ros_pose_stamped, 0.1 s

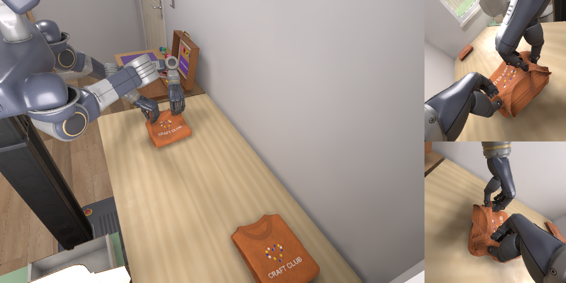R 390 161 73, 6 -3 -100, 92 -39 7, 7, tips 14 27 125, 21 49 125, 2 50 127, -13 48 122, -28 49 109. L 503 170 72, -2 -7 -100, 24 97 -8, 6, tips 17 -39 123, 21 -61 125, 4 -58 126, -13 -53 122, -28 -55 109. Base. Camera 198 -840 828, 35 65 -68, 90 -44 4
right_pose: {position: {x: 0.3899, y: 0.1608, z: 0.0727}, orientation: {x: 0.833, y: 0.552, z: 0.017, w: 0.029}}
right_gripper: {position: 0.0072}
right_thumb: {thumb_x: 0.0142, thumb_y: 0.0275, thumb_z: 0.1247}
right_index: {index_x: 0.0207, index_y: 0.0490, index_z: 0.1251}
right_middle: {middle_x: 0.0022, middle_y: 0.0504, middle_z: 0.1271}
right_ring: {ring_x: -0.0130, ring_y: 0.0478, ring_z: 0.1222}
right_little: {little_x: -0.0276, little_y: 0.0492, little_z: 0.1092}
left_pose: {position: {x: 0.5027, y: 0.1702, z: 0.0722}, orientation: {x: -0.121, y: -0.992, z: 0.037, w: 0.008}}
left_gripper: {position: 0.0060}
left_thumb: {thumb_x: 0.0168, thumb_y: -0.0385, thumb_z: 0.1230}
left_index: {index_x: 0.0210, index_y: -0.0613, index_z: 0.1247}
left_middle: {middle_x: 0.0044, middle_y: -0.0577, middle_z: 0.1263}
left_ring: {ring_x: -0.0127, ring_y: -0.0534, ring_z: 0.1219}
left_little: {little_x: -0.0279, little_y: -0.0550, little_z: 0.1095}
base: {forward: 0.0000, left: 0.0000, turn_left: 0.000}

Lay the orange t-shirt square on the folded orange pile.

right_pose: {position: {x: 0.3891, y: 0.1593, z: 0.0760}, orientation: {x: 0.833, y: 0.552, z: 0.017, w: 0.029}}
right_gripper: {position: 0.0000}
right_thumb: {thumb_x: 0.0173, thumb_y: 0.0527, thumb_z: 0.1167}
right_index: {index_x: 0.0195, index_y: 0.0362, index_z: 0.1198}
right_middle: {middle_x: 0.0044, middle_y: 0.0421, middle_z: 0.1223}
right_ring: {ring_x: -0.0128, ring_y: 0.0469, ring_z: 0.1218}
right_little: {little_x: -0.0277, little_y: 0.0494, little_z: 0.1092}
left_pose: {position: {x: 0.5035, y: 0.1689, z: 0.0753}, orientation: {x: -0.117, y: -0.992, z: 0.038, w: 0.008}}
left_gripper: {position: 0.0002}
left_thumb: {thumb_x: 0.0167, thumb_y: -0.0531, thumb_z: 0.1176}
left_index: {index_x: 0.0206, index_y: -0.0523, index_z: 0.1217}
left_middle: {middle_x: 0.0047, middle_y: -0.0487, middle_z: 0.1222}
left_ring: {ring_x: -0.0127, ring_y: -0.0541, ring_z: 0.1218}
left_little: {little_x: -0.0277, little_y: -0.0558, little_z: 0.1095}
base: {forward: 0.0000, left: 0.0001, turn_left: 0.000}
